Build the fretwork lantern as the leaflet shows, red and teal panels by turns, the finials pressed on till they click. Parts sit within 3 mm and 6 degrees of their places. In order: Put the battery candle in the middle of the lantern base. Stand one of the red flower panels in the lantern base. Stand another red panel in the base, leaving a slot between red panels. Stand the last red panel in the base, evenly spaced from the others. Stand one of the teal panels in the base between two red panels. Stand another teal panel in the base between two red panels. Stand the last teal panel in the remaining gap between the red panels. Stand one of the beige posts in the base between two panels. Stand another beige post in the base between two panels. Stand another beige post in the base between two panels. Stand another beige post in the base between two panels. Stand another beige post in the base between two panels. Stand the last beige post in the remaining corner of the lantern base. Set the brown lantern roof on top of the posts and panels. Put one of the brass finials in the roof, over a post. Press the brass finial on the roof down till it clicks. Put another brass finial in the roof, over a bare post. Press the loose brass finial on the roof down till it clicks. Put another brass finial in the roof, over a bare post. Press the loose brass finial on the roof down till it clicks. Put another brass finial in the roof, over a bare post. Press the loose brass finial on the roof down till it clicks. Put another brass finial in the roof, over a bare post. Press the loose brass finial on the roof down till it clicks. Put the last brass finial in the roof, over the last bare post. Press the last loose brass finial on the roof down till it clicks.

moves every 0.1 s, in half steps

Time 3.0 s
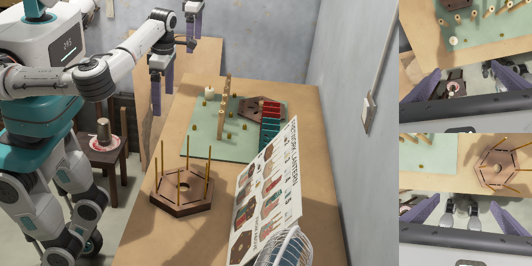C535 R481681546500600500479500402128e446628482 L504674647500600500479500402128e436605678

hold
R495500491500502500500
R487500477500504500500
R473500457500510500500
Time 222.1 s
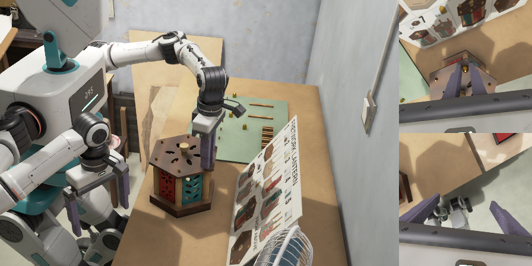C535 R450706445500600500429500430128e395662400 L516699495500600500462500408021e489642565

hold
hold
L500488500
L503472501
L502466499
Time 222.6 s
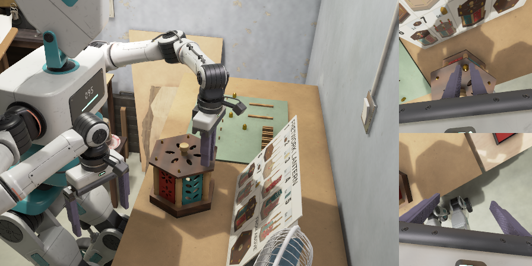C535 R450706445500600500429500430128e395662400 L516696496500600500462500408021e489641565

L500472500
L500484500
L500494500
hold
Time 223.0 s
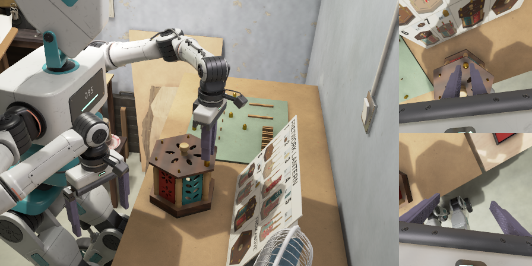C535 R450706445500600500429500430128e395662400 L516692496500600500462500408021e488639564

L500500500501500502479
hold
L500500500500500500500
hold
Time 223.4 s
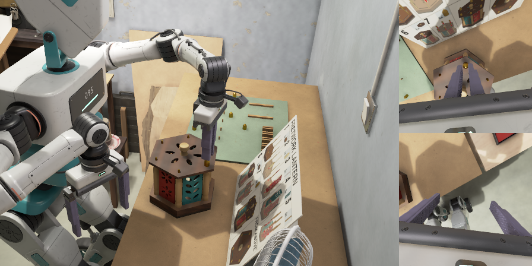C535 R450706445500600500429500430128e395662400 L516692495499600500462500408004e488639563

hold
hold
hold
L500506500
L500514500
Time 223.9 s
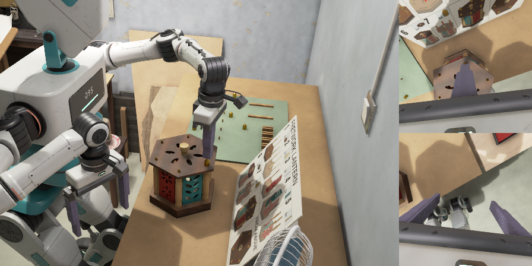C535 R450706445500600500429500430128e395662400 L516693495500600500462500408000e488640564

L500518500
L500518500
L500522500
L500528500
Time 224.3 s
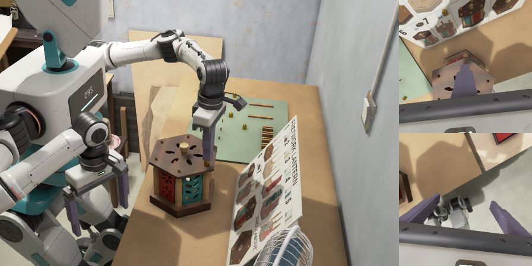C535 R450706445500600500429500430128e395661400 L516694496500600499462500407000e489640564

L500528500
hold
hold
L500502500
L500480504503500503532
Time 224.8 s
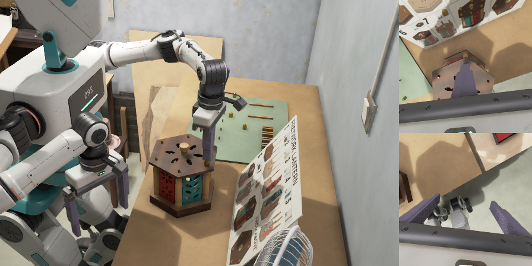C535 R450706445500600500429500430128e395662400 L516694496500600500462500408000e489641564

L497468531e500476528
L491470566501496502500
L491488589501494504500
L490506598502494506500
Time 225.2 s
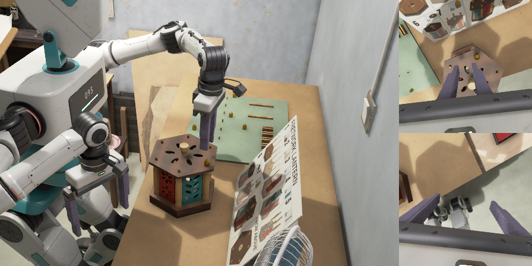C535 R450706445500600500429500430128e395662400 L515689508499600501464500407032e491637576

L487514601503496507500
L486516604503496507500e506506600
L488516603503494507500e499506597
L488518603502494506500e493510595
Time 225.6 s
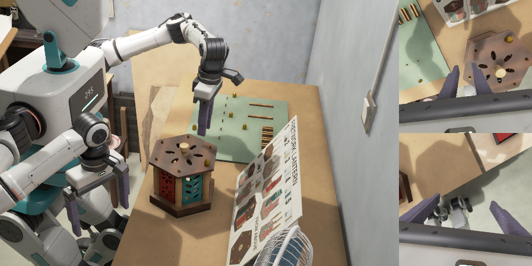C535 R450706445500600500429500430128e395662400 L513693530494600502468500405032e493639599

L487526601502494506500
L488536597503494507500
L489542594505496507500
L491546593504496505500
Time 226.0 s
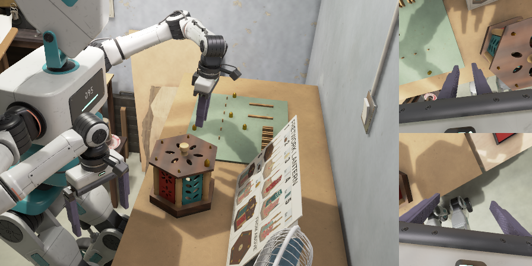C535 R450706445500600500429500430128e395662400 L511700551491599503471500404032e491644619

L491546593502494506500
L488546592502494506500e467526575
L488546592502496506500e461522571
L488546592502496506500
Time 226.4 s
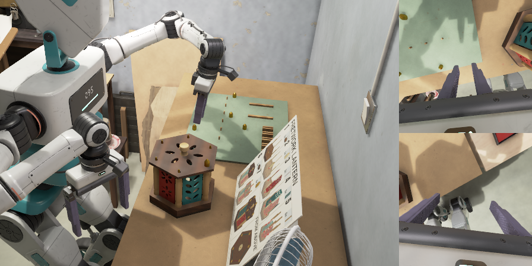C535 R450706445500600500429500430128e395661400 L509710572487599504475500403032e484650636

L490546592502496506500
L491544589502496506500
L489542579503496503500
L491538566503496503500
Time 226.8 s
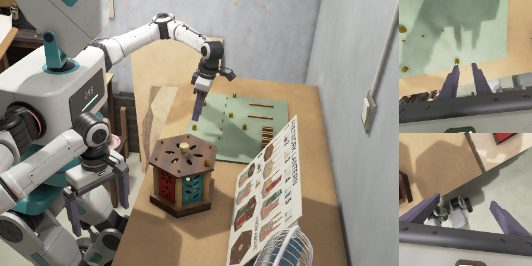C535 R450706445500600500429500430128e395662400 L508719589483599504478500402032e475657649

L495530543
L500520522501498502500
L499512509
hold
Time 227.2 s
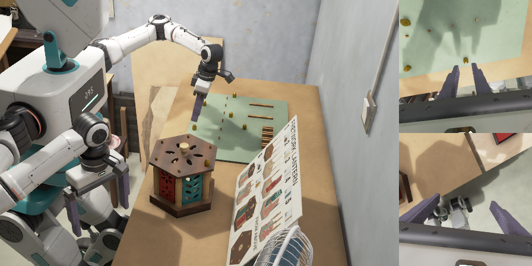C535 R450706445500600500429500430128e395662400 L507725597482598505480501402032e471660652

hold
hold
L500510496499500498500
L500522494497500497500
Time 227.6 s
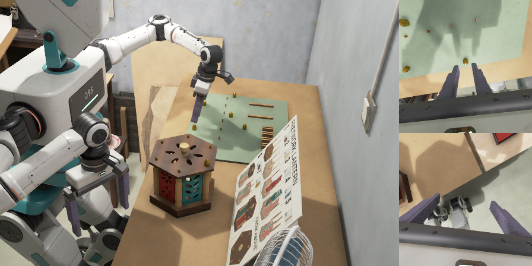C535 R450706445500600500429500430128e395662400 L507726597482598504480501402032e471660652

L499538498
L500548500
L500540500
L500526500
